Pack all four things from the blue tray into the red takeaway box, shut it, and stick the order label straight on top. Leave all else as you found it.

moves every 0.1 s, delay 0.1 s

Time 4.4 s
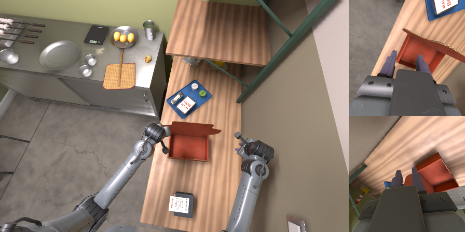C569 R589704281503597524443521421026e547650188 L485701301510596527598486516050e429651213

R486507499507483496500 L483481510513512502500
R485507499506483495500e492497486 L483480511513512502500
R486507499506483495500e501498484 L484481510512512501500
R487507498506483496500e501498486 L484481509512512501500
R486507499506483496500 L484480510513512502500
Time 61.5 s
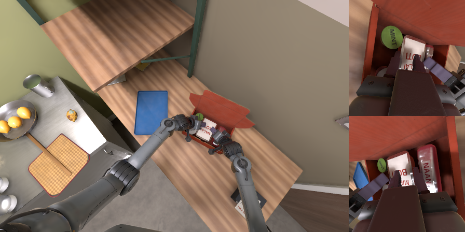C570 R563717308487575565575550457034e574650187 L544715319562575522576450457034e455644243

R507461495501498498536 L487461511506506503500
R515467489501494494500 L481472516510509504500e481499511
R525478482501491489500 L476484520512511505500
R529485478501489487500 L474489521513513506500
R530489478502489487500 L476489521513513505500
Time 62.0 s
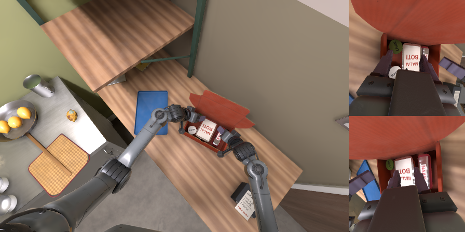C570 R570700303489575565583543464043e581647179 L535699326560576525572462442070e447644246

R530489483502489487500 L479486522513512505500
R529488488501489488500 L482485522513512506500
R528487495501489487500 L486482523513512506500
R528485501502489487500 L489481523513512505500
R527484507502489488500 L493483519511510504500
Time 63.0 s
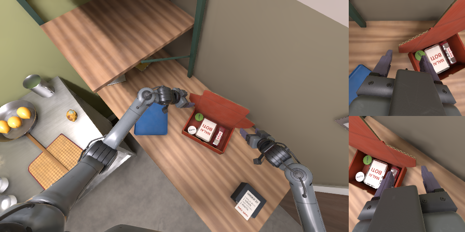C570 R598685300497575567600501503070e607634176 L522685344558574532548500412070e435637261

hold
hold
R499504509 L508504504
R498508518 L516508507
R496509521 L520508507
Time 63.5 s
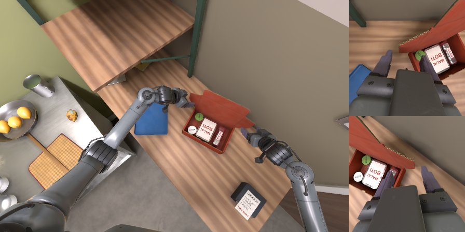C570 R598685302497575567600500503070e607634178 L523685345558575532548500413070e436636261

R493508517500501500500 L518507503500499500500
R492505508500503500500 L511506496500497500500
R492502499500505500500 L505502493500495500500
R491501495500509500500 L501501490500491500500
R490501494500513500500 L501500489500487500500
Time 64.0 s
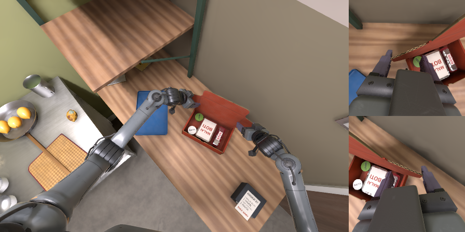C570 R596688308501575567600500499070e603638184 L530689346557575535552500415071e442636262

R488500495501515500500 L502500487500485500500
R486500496501516500460 L504500486500484500460
R485499498500516500460 L507500485500484500460
R485499500500516500460 L509499486500484500460
R489497504499516501460 L511497492499484501500
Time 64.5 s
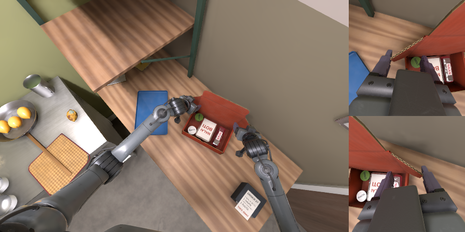C570 R591688305521574564595500469065e597641182 L530688340544575550575500434071e440642251

R493494508497516501467 L512493497499485501500
R496492510497513501500 L512492501499487501460
R498493508498510501500 L509492502499490501472
R498496503499505500500 L505495500499495501500
R499498501
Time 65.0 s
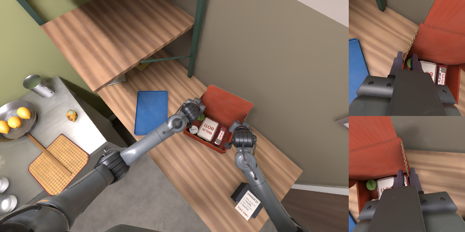C570 R587686309535577554584500446017e597642195 L535686339528577558590500456017e447641252

hold
R500500501500500500483 L501500499500500500483
hold
hold
hold
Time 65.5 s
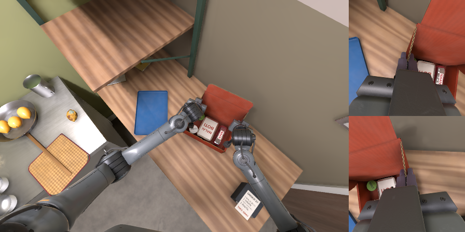C570 R587685309536577553583500445006e598642196 L535685339527577558590500457006e447641253

R499500499501500500500 L499500499
R496502494504500498500 L496502494503500498500
R492505488507500496500 L492505488507500496500
R489508483509500495500 L490508483509500495500
R488511481510500495500 L489511481509500494500
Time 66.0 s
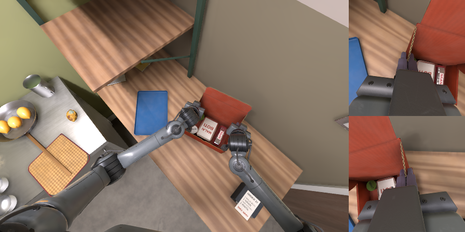C570 R585686306539571559583501445006e603639197 L533687335531571563590499456006e442643251

R489513480510500495500 L489513481510500494500
R489516481510500495500e493505496 L489516482510500494500
R490518483511500495500 L490518483510500494500
R491519485511500494500 L491519485510500494500
R491521486510500494500e478512488 L492521486510500494500
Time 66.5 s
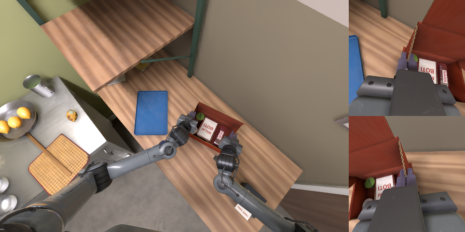C570 R580693296545552572584504445006e602639196 L528694326539553575590496456006e430646243

R492522488510500494500e474513485 L493522488510500494500
R494523490511499494500e472513485 L494523490510500494500
R495523491511499495500e471512487 L495523491510500494500
R495520493509499496500e471511490 L497521493509500495500
R496516495506500496500e474508493 L498517495507500496500
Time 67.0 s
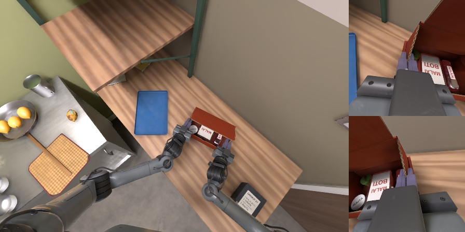C570 R577705290549531582585506447006e589646189 L524705320545532584589494454006e431648236

R498510497503500498500e484505496 L499510497503500498500
hold
hold
L500501500
L500501500500500500514
hold
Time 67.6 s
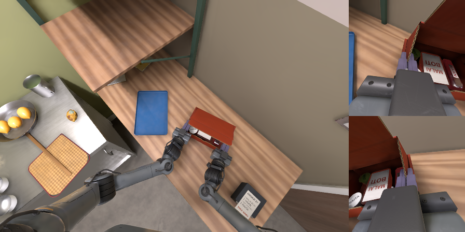C570 R576708289549526583585506448006e582648187 L524708319546526585589494454006e434649234

L500501500
hold
hold
hold
L498499499
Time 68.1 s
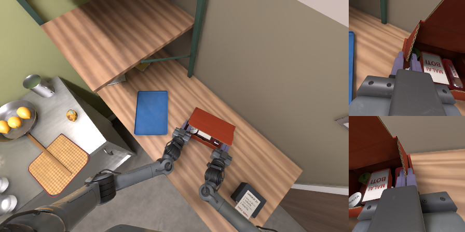C570 R576708289549526583585506448006e582648187 L524708319546526585589494454020e435649234

L492497490
L487494479499501501480
L492487470496502503500
L502479466494504506500e472498494
L514474466491506508500e479497499
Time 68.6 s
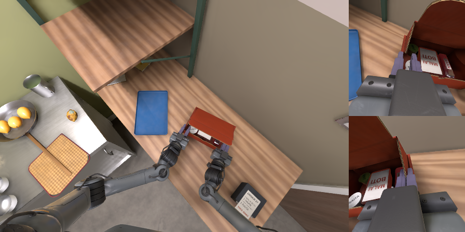C570 R576708289549526583585506448006e582648187 L521704309547531583588495452020e426649230

L521472468489507510500e490498502
L525471469488507510500e500499502
L525471469488507510500e508501502
L525471470488507511500e515502503
L525472471488507511500e522502505
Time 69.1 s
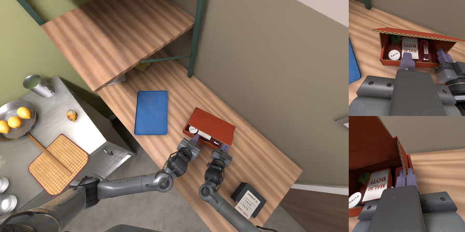C570 R576708289549526583585506448006e582648187 L533688291548556567581500442000e422649231

L526473474488507510500
L529475479488507511500
L532479488488507511500
L533482495489507510500
L528488500490505508500
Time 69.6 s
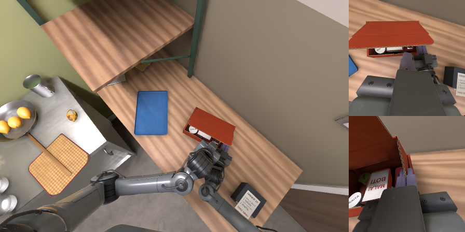C570 R576708289549526583585506448006e581648187 L549675280542578546573501431000e439649235

L521493504493504506500
L512497503496502504500
hold
L499500501500500500500
L499500500
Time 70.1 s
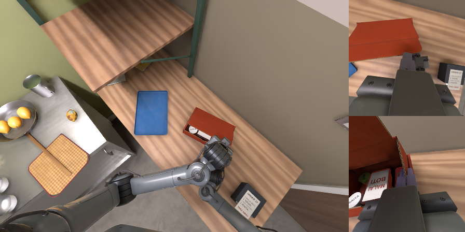C570 R576708289549526583585506448006e582648187 L557672281538585536569500428000e454647234

L500501500
L501504501
L502508502
L502508502501500499500
L501507501
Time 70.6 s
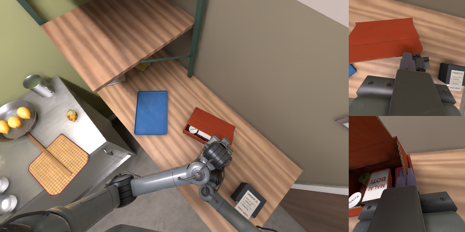C570 R576708289549526583585506448006e582648187 L557674282538585536569500428000e455647233

L500507499501500499500
R499500500500500500514 L499506498502500498500
L499504499
hold
hold
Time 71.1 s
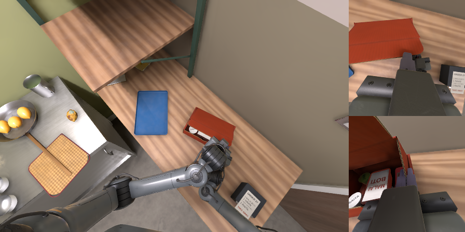C570 R576708289549526583585506448006e581648187 L557676281540583539569500428000e453648231

hold
hold
R499500498
R494497488e495500486
R491492477500499500480e495498474
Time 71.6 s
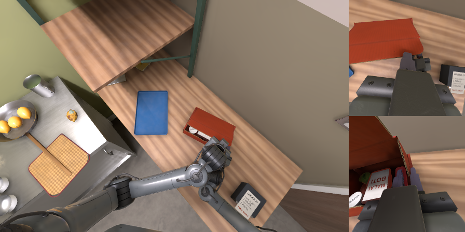C570 R576708288549526583585506448020e581648187 L557676281540583539569500428000e453648231

R496481473498498502500e509491465
R506469477497496503500e529483465
R515460484496494504500
R520457490495493504500
R521455492494493505500
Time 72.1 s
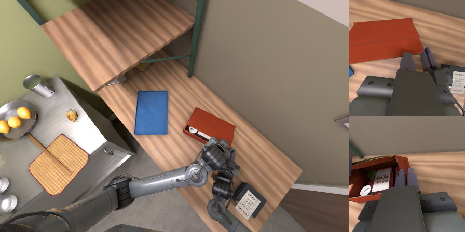C570 R578693276542534584588508453003e592641171 L557676281540583538569500428000e453648231

R520455492494493505500
R520456493495492505500
R522458497495492506500e560440509
R524463508494492506500e560430522
R525469520493491507500e553420529
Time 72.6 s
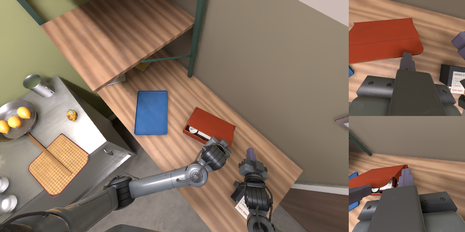C570 R589669273525547585593513466000e623615168 L557676281540583538569500428000e453648231

R522481533493491507500e539427532
R521493541493491506500
R519503545493492506500 L500501500
R517511545493492506500
R510520543492492506500
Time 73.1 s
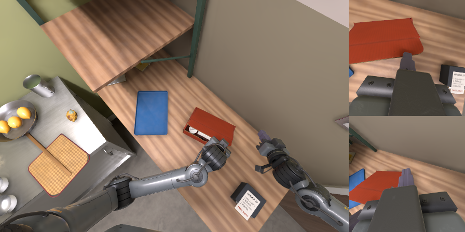C570 R601664294506559580596520479000e640586183 L557676281540583539569500428000e453648231

R502528540492491506500
R493536533493491507500
R487542527493492506500
R484545523493492505500
R482545521493492505500
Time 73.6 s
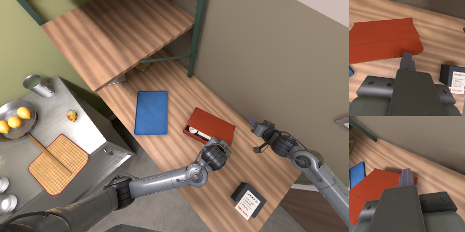C570 R599682313486569571595529491000e632609193 L557676281540583539569500428000e453648231

R482545520494493505500
R482545520494493505500
R483544519494493505500
R485541518494494505500
R488533510496496503500
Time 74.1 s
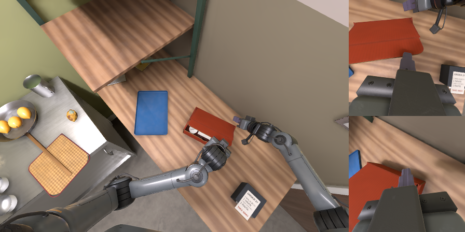C570 R589707324470574560593538500000e618624212 L557677281540583538569500428000e453648231

R492522502498498501500
R497513497
hold
hold
hold
hold
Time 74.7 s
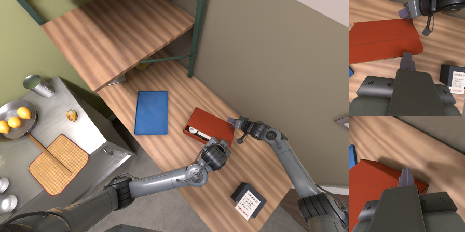C570 R586715326466575556592540502000e611628219 L557677281540583539569500428000e453648231

R499501498 L500500500501500498500
R498502496500499500500 L500502500503499497500
R498502497 L499508498505499495500
L499514497507500492500
L498518497509500490500
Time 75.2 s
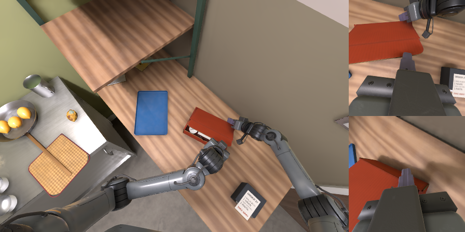C570 R585716325466575556592539502000e611628219 L557678281545578543570500428000e450649230

L498520499511500489500
L499524501511500489500
R496500496 L499529503511499489500
R493494492 L500533505511499489500
R491488488 L503534508510500489500
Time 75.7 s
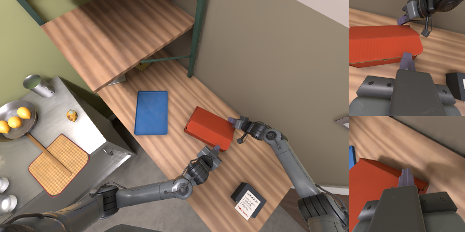C570 R586715326467575557592539502000e611628219 L556690278559558557569500428000e439651223

R486485487 L505529509507500492500
R482485485e511496485 L506522510504500495500
R483487482 L506517510502500497500
R486488479 L505516510502500498500
R486490477 L505513509
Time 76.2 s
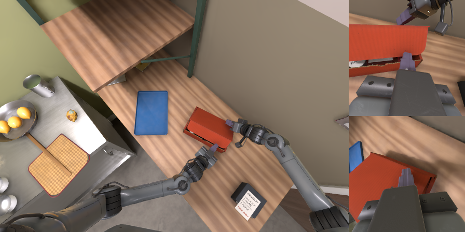C570 R579706318466575557592539502000e616626211 L559702283565544562569500428000e442651223

R486492478 L504511509
R490499484 L505510509
R495505491 L504509509
R497506495 L503504506
L501501503
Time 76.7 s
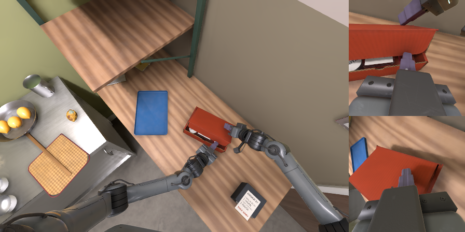C570 R575703312466575557592539503000e620624204 L561709287565544562569500428000e447650225

hold
hold
R498508496 L501499504
R498512495498500500500 L502499505501500499500
R497514493
